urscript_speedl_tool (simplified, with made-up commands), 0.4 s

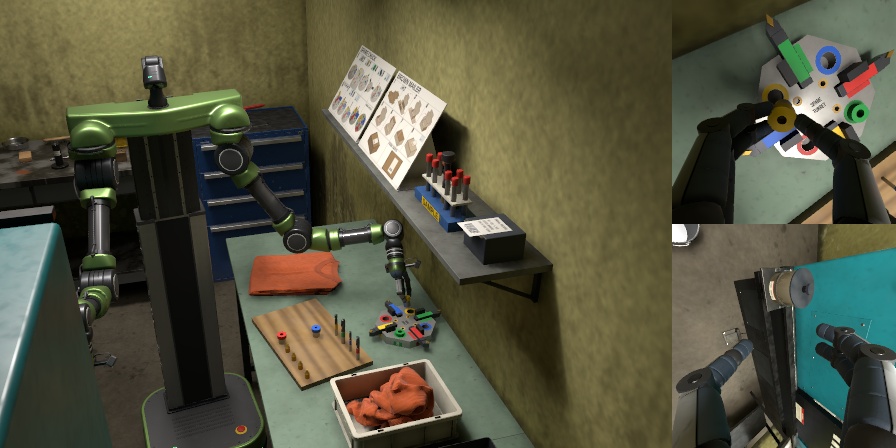R -634 1135 1208, 17 74 -65, 20 -67 -71, 70, tips 0 -44 146, 12 43 147, -12 43 147. L 227 1289 1937, 25 95 -17, -25 -10 -96, 22, tips 0 19 144, 12 -20 146, -12 -19 146. Base. Camera 1386, -1 46 89, 100 1 0

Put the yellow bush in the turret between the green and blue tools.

right: speedl(in_tool([0.000, 0.000, 0.000, 0.00, 0.00, 0.00]), a=5)
right: rq_move(113)
right: set_thumb([0.000, 0.000, 0.000])
right: set_index([0.000, 0.000, 0.000])
right: set_middle([0.000, 0.000, 0.000])
left: speedl(in_tool([0.027, -0.015, 0.041, 0.05, -0.48, -0.37]), a=5)
left: rq_move(241)
left: set_thumb([0.000, 0.000, 0.000])
left: set_index([0.000, 0.000, 0.000])
left: set_middle([0.000, 0.000, 0.000])
set_base([0.000, 0.000, 0.000])
